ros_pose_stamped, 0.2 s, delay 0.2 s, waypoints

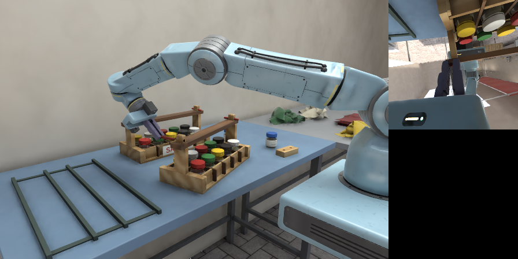R 580 236 148, -69 -19 -70, 27 -96 1, 6. Base. Camera -93 696 383, 72 -64 -26, -67 -75 0
pose: {position: {x: 0.5800, y: 0.2360, z: 0.1481}, orientation: {x: 0.914, y: 0.123, z: -0.383, w: 0.055}}
gripper: {position: 0.0064}
base: {forward: 0.0000, left: 0.0000, turn_left: 0.000}

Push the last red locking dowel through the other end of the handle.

pose: {position: {x: 0.5696, y: 0.2339, z: 0.1484}, orientation: {x: 0.917, y: 0.119, z: -0.378, w: 0.050}}
gripper: {position: 0.0000}
base: {forward: 0.0000, left: 0.0006, turn_left: 0.000}
